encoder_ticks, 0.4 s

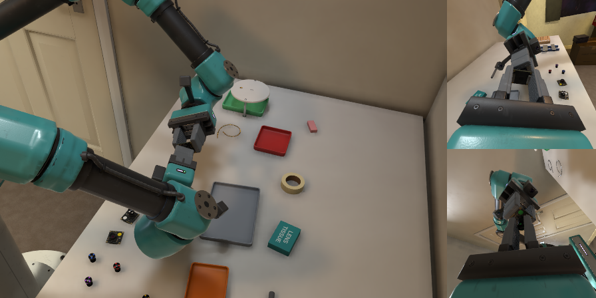R joints 1 52 83 74 77 154, 657 -45 179, -1 100 0, -29 0 -96, 13. L joints -3 53 82 78 74 -153, 661 -8 180, 0 -100 0, -94 0 -35, 31. Camera 789 -651 765, -6 74 -67, 99 10 3
2062,2636,2987,2894,2927,3801,13,2014,2656,2978,2930,2890,302,31

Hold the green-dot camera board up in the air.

2062,2636,2986,2892,2926,3243,0,2015,2658,2980,2931,2886,856,0
